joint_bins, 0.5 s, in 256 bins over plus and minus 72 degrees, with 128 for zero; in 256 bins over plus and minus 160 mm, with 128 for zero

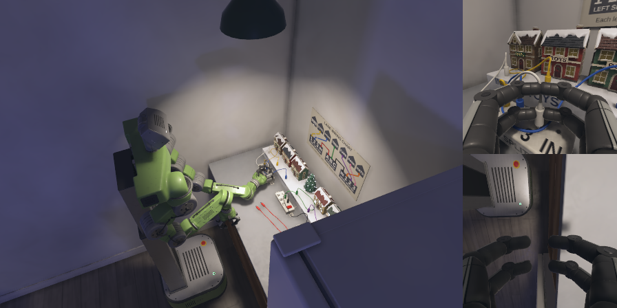R joints -11 -65 76 99 56 -143 67, 292 -158 48, 0 0 -100, 100 0 0, 20, tips 19 -18 131, 18 18 131, -18 19 131, -18 -19 131. L joints -29 12 13 59 69 70 -13, 679 108 76, 87 50 -3, 50 -87 1, 0, tips 19 5 129, 18 -4 129, -18 -11 128, -18 11 129. Torso joints 689. Base. Camera 77 -1041 1532, 21 67 -71, 93 -36 -7

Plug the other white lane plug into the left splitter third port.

128 128 128 128 128 128 128 41 128 128 128 128 128 128 128 128 128 128 128 128 128 126 130 131 130 128 124 1 128 128 128 128 128 128 128 128 128 128 128 128 128 128 128 128
